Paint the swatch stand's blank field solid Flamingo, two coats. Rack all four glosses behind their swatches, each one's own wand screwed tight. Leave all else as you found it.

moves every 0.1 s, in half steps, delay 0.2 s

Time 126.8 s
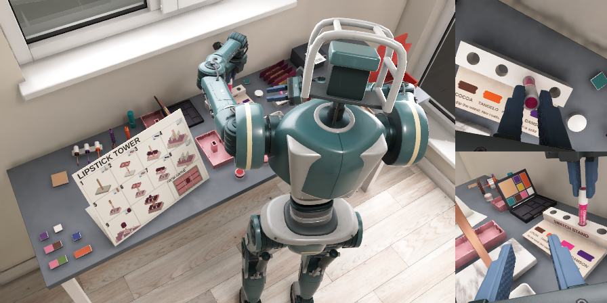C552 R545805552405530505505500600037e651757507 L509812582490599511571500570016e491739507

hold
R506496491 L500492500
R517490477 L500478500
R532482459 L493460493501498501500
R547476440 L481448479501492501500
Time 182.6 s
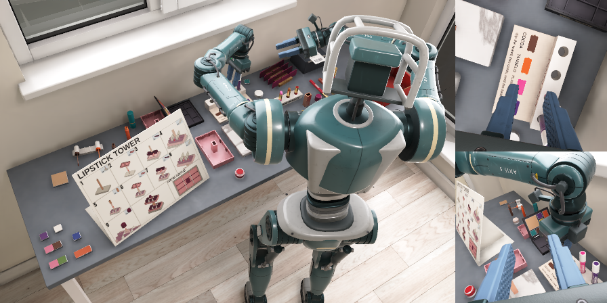C552 R549755558405530487487501599038e658726518 L509801567484598488440500580029e487735506

B491516499
B490518499
B488521500
B486524500
B485527500
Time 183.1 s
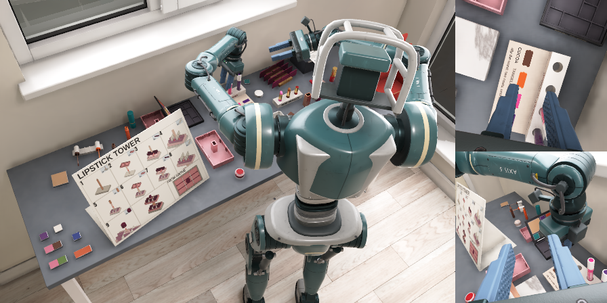C552 R541755554405530488487500599038e650726513 L502801562484598488440500580029e478735501

B484529499
B483531499
B481533499
B481534500
B480535500
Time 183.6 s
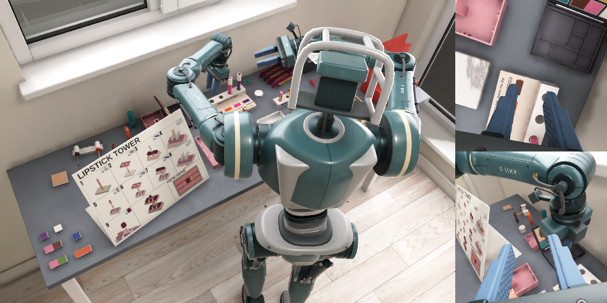C552 R524756544405530488487501599038e634726503 L485801552484598488440500580029e463735492

B479537499
B479538499
B478539499
B478539500
B477540500
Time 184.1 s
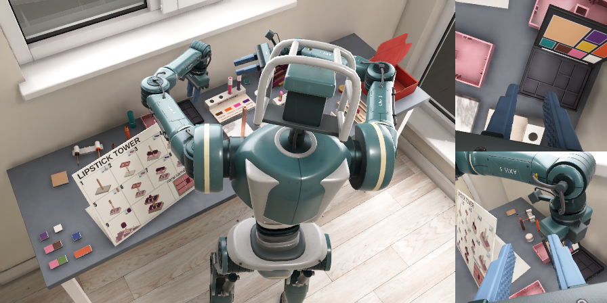C552 R507755533405530488488500599038e615726491 L468801542484598488441500580029e443735480

B477540499
B477541499
B478539499
B478539500
B479538499
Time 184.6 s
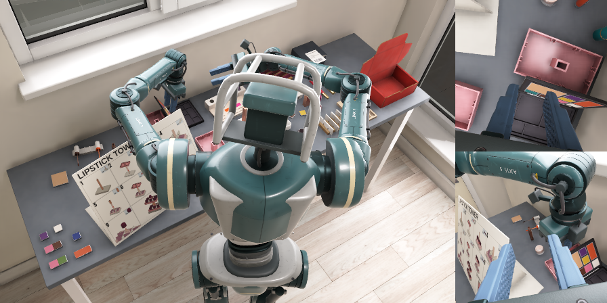C552 R484755519405530488488500599038e594726478 L445801528484598488441500581029e422735468

B479538499
B480536499
B480535500
B481533500
B482532500
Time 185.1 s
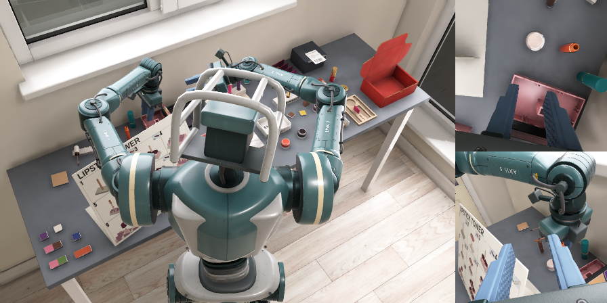C552 R467755509405530488488500599038e574726467 L427801518484598488441500581029e403735456

B483529499
B484527499
B486524500
B488522500
B489520500
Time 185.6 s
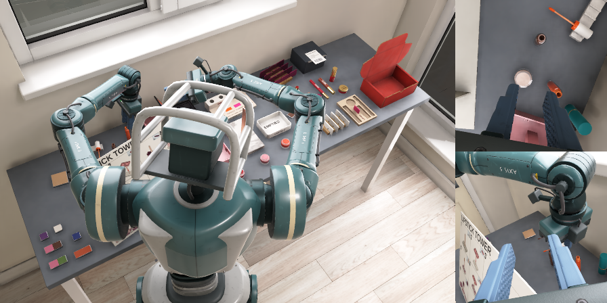C552 R450755498405530489488500599038e559726457 L411801507484598488441500581029e388735447

B491517499
B492514499
B494512500
B495508500
B497505500
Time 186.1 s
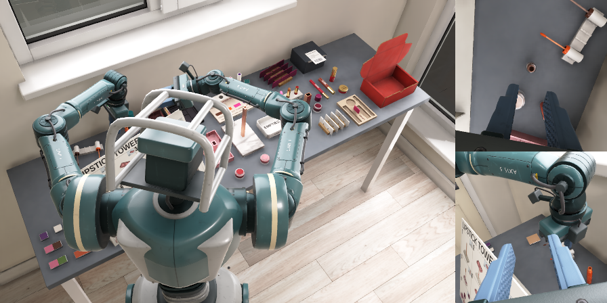C552 R441755493405530489488500599038e551726452 L402801503484598488441500581029e379735442

hold
hold
hold
L501520501500500500507
L501538501
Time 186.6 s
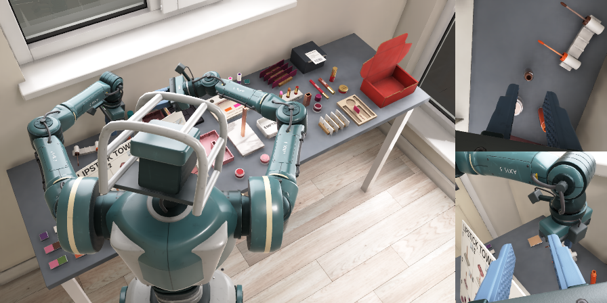C552 R440756493405530489488500599038e549726451 L401801502484598488441500581029e378735442

L501548501
L500544503
L499526501
hold
hold
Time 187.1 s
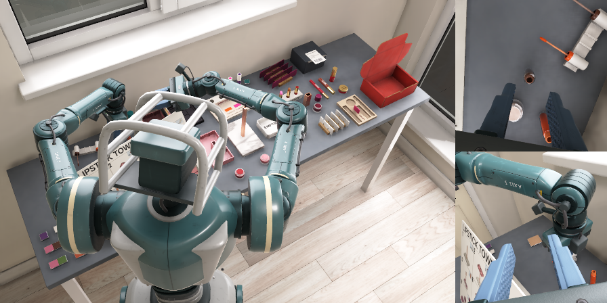C552 R440756493405530489488500599038e549726451 L401811502484598488441501581036e380739442

hold
L500500500
L500510497
L497526492
L494542489
L493548490
L493546493
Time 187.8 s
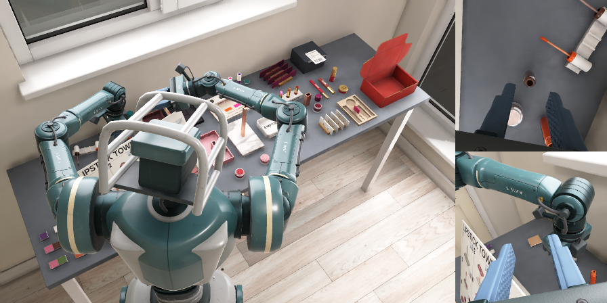C552 R440755493405530489488500599038e549726451 L401816501484598488441500581036e380742442

L496536496
L497522497
hold
hold
L500500500
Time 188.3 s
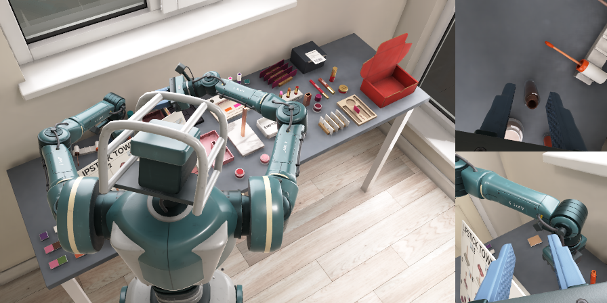C552 R440755493405530489488500599038e549726451 L399824500484598488441500581036e381745441

hold
L500500500501500499464
hold
hold
hold
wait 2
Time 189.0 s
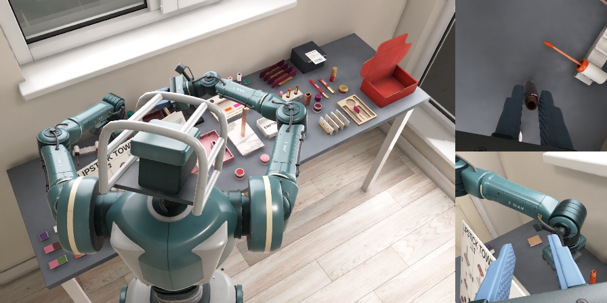C552 R440755493405530489488500599038e549726451 L399824500485598489441500581016e380745441

L500492500
L500476500
L504454499501488501500
L510438496504470499500
L517426494506454497500
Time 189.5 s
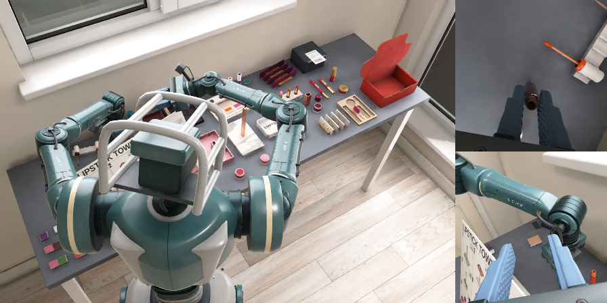C552 R440755493405530489488500599038e549726451 L400819500484598489439499579016e379743441

L521422493506442497500
L524422493506436497500
L525422491506434497500
L525422491503434497500
L524420493503432497500
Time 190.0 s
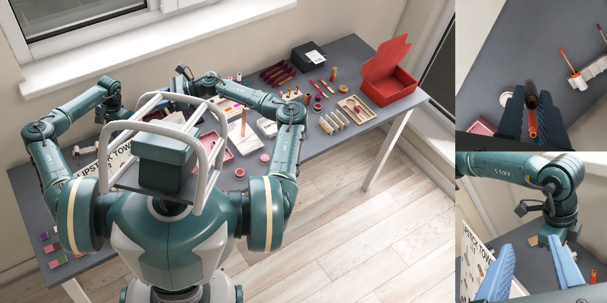C552 R440755493405530489488500599038e549726451 L405799498494599489408498538016e373735439

L524422493500434497500
L524420493500434497500
L524422493499434496500
L525422491497434497500
R494498500 L525422491494434497500
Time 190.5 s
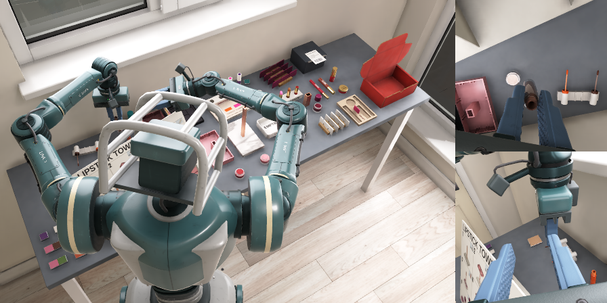C552 R440755493405530489488500599038e549726451 L412777496504599489403502477016e370727437

R486494503 L525422494494434497500
R475490506 L523426494493436496500
R465488508500502500500 L520434494493444496500e504470501
R463488506 L517448494494456497500e504472501
R469490506 L513462496496468499500
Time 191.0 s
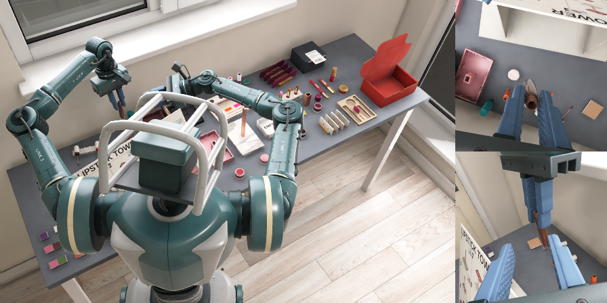C552 R435754494405530489489501599038e545725452 L418757494514598489431502427016e371719437

R480494506 L507478498497480500500
L503490500
hold
L500500500499500499500
hold
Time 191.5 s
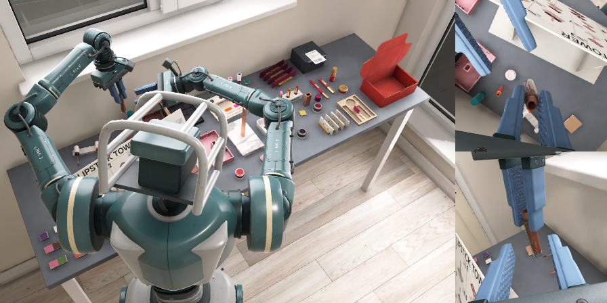C552 R430752495405530489489501599038e540725453 L420752493516598489444500417016e371716437

L500500500500500500500
R493500499
R480502497501500501500
R465506496
R456510496
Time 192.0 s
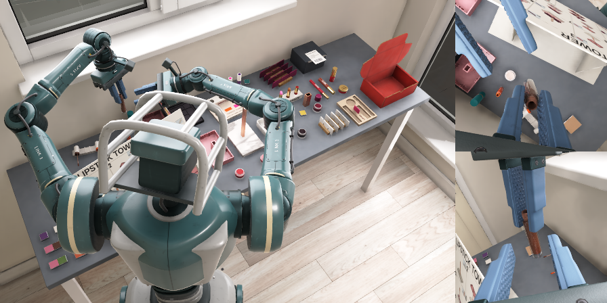C552 R428753494405529490489500599038e539725453 L420752493517598489444500417016e371716437

R455512495
R462512496
R470508499
R475506498
R483504497
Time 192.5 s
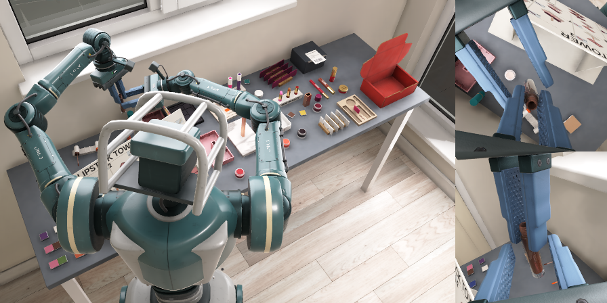C552 R418755494405529490489500599038e530728454 L419752493516598489444500417016e371716437

R487504496
hold
hold
R490502496500502500462
R490502493
hold
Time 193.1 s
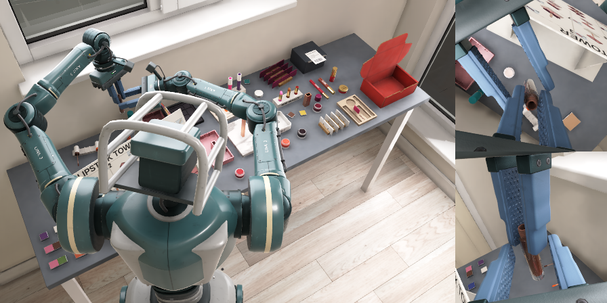C552 R417755494405529489489500599037e529728454 L418752493515598489444499417016e371716437

hold
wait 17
R491502497499502499510
R491502497499502499507
hold
hold
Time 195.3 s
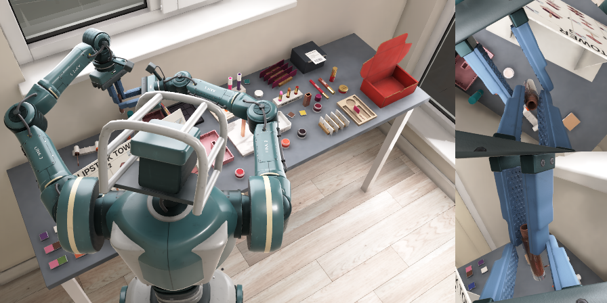C552 R417755493405529490489500599031e529728454 L418752493515598488444499417015e371716437

hold
hold
hold
R490506496
R489512497
R489516497
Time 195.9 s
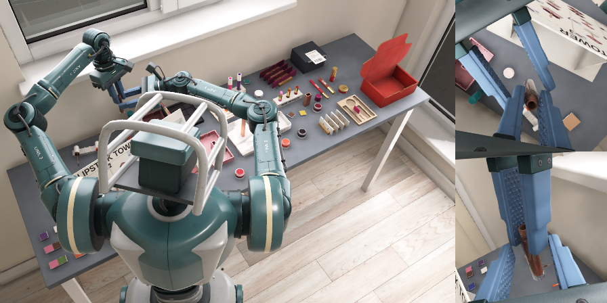C552 R417755493405529490489500599038e529728454 L418752493515598489444499417016e371716437

R490518499
R491516497 L511492500
hold
hold
R496514499
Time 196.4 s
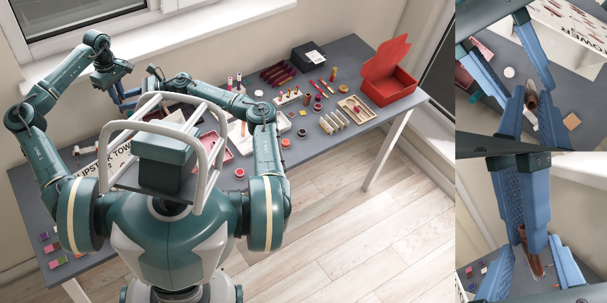C552 R417757493405528489489500599039e529730454 L418753493515598489444500417016e371717437

R503514500
R513502504
R516500501
hold
R504500501
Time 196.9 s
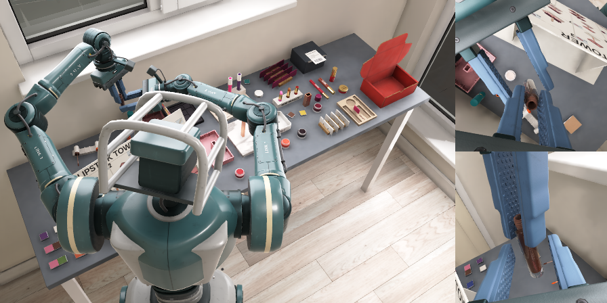C552 R419759493405529490490500599038e530730454 L420752493517598489444500417016e371716437

hold
hold
R493500499
R487500496
R484500496
R486500497
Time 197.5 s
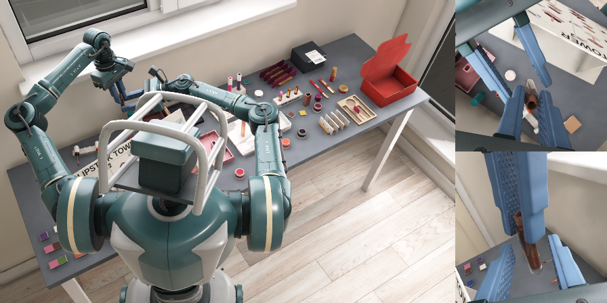C552 R418759493405529490490500599038e529730454 L420752493517598489444500417016e371717437

hold
R497500500
hold
hold
R500500500501498499462
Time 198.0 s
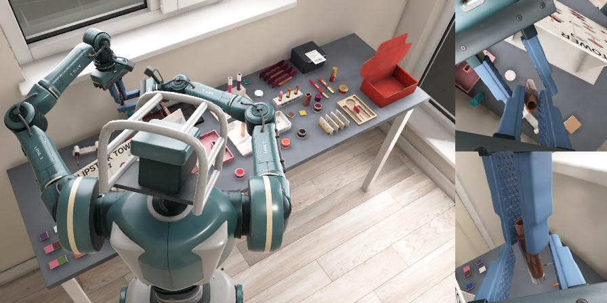C552 R416759493405529490490500599038e528730454 L420752493517598489444500417016e371717437

hold
R500500500500500500500
R500500500
hold
hold
hold
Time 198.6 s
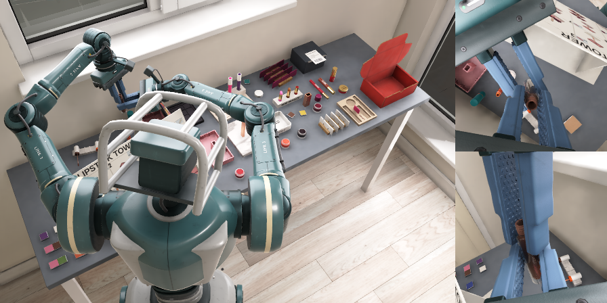C552 R416759493405530490489500599016e527730454 L420752493517598489444500417016e371717437

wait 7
L500500500500500500513
hold
hold
hold
L500490500
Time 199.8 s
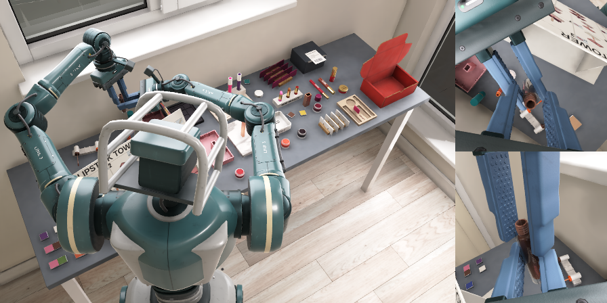C552 R416759493405530490489500599016e528730454 L420752493517598489444500417029e371716437

L500474500
L483468509
L454480522503502500500
L424508529508506500500
L406542528511510500500
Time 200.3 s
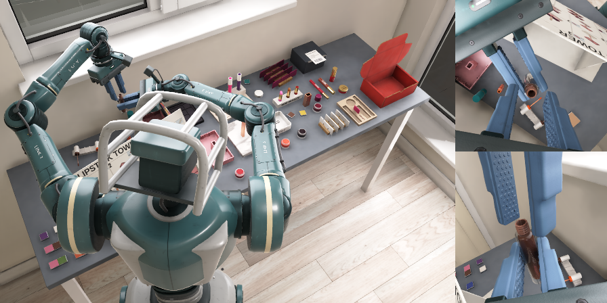C552 R416758493405530490489500599016e528730454 L415747495517598490444501417029e372714437

L408572514514512503500
L424594493516516507500
L442606474517522508500
L456612462516524510500
L464612462516526512500
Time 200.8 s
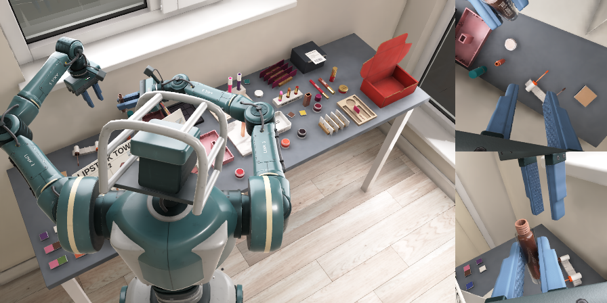C552 R416759493405530490489500599016e528730454 L394766496513599501433509427029e359723427

L464614468516526512500
L459616479514528514500
L449612495514528514500e484528473
L439608511513528515500e493524485
L431600525513526515500e500524494
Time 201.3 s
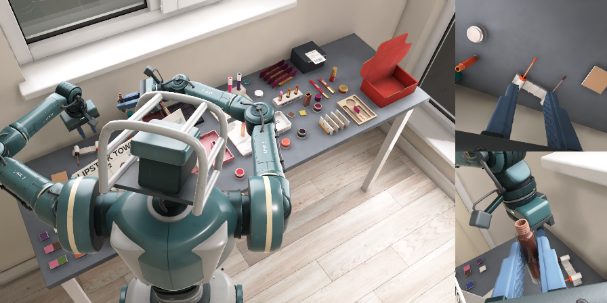C552 R416759493405530490489500599016e528730454 L381800490501599514414508450029e350733415

L430588532512524514500
L433574535509520511500
L445556533507516510500
L458540526504512507500
L475522517504508504500
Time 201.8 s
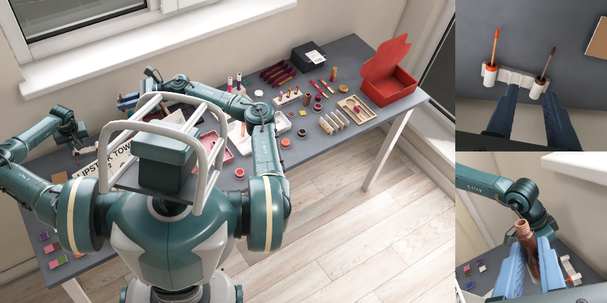C552 R416759493405530490489500599016e528730454 L365819498494597522406501467029e352740417

L489510509
hold
hold
hold
hold
L500516503
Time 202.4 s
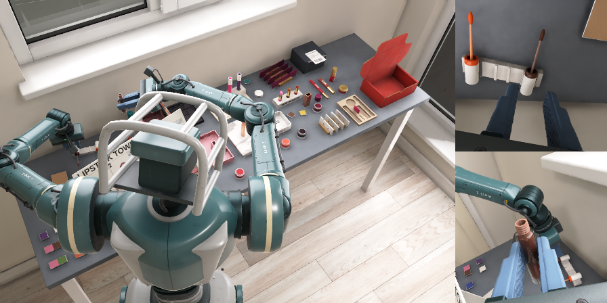C552 R416759493405530490489500599016e528730454 L362822500493597524405500470029e353742418

L502534507499502501500
L502548510
L499548510500502500500
L497540509
L497526506
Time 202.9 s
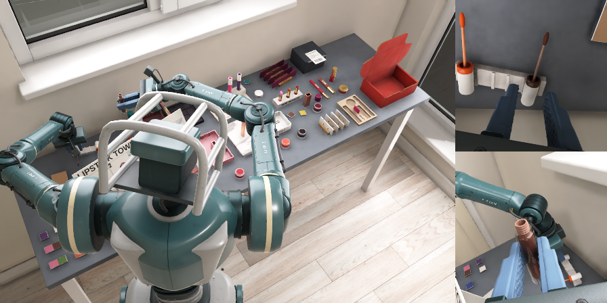C552 R416759493405530490489500599016e528730454 L362831502493597523404500471029e357746421

L499514504
hold
L500500500
hold
L500500500500500500471
hold
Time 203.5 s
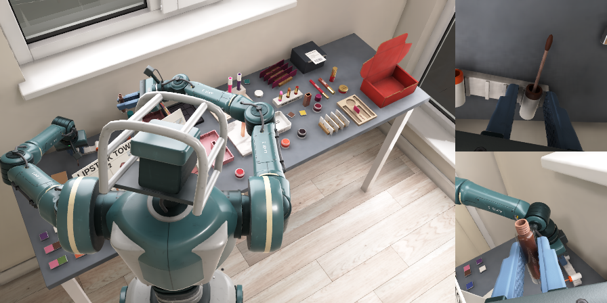C552 R416758493405530490489500599016e528730454 L362835503493597524404500471029e359749422

L500500500
hold
L500496500
L500482500
L506460500503504497500
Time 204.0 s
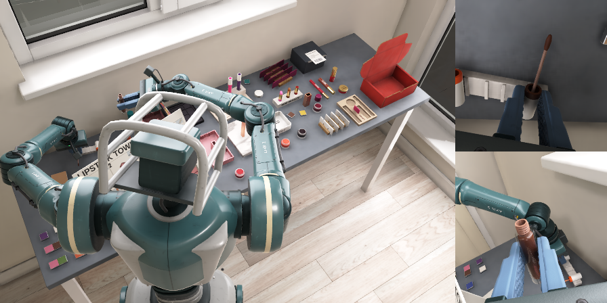C552 R416759493405530490489500599016e528730454 L362835503493597524404500471016e359748422

L528438497513514493500
L552422492522526488500
L566404492532538481500
L572390495539544477500
L571380499542546477500
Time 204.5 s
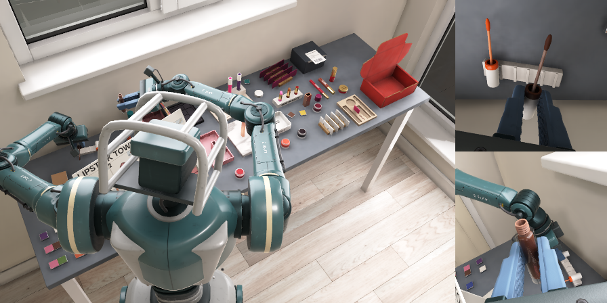C552 R416759493405530490489500599016e528730454 L373814501510590542401513494016e349741412

L568374502545546477500
L561372503546544475500
L558370503549542475500
L557368502549540475500
L557366499552538472500
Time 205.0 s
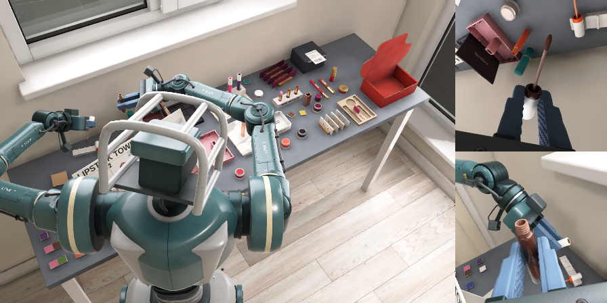C552 R416759493405530490489500599016e528730454 L390780501547561563412525542016e341735397

L555364495555534472500
L555364492558532469500e497506486
L559364485559528468500
L561368481559524465500
L558384478556518465500
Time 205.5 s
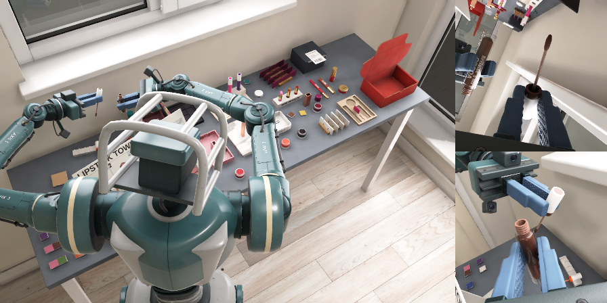C552 R416759493405530490489500599016e528730454 L403747499574517565433516573016e340736391

L549404478548512468500
L535444481534508477500
L520484488520504486500
L508502494510502493500
hold
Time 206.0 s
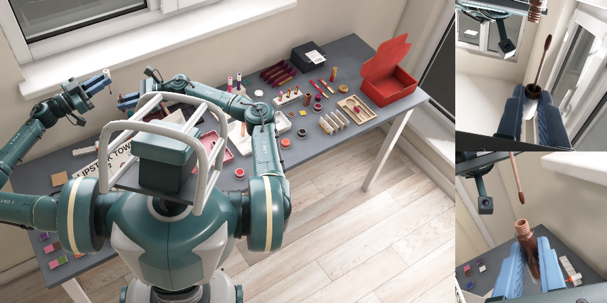C552 R416758493405530490489500599016e528730454 L414728494580476555443501582016e343747393

hold
hold
L510496501
L520492500
L525490500
L524492501
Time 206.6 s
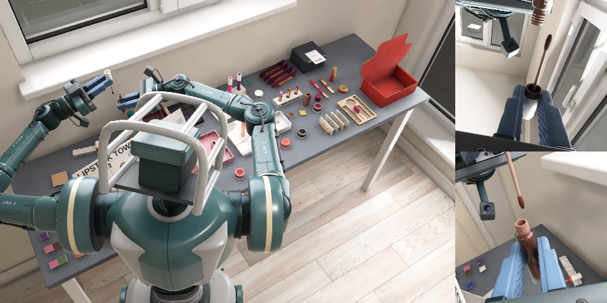C552 R416759493405530490489500599016e528730454 L416727494580475555443500582016e344748394

L514502500
L506512500
L500516500
L500520500
L500532500
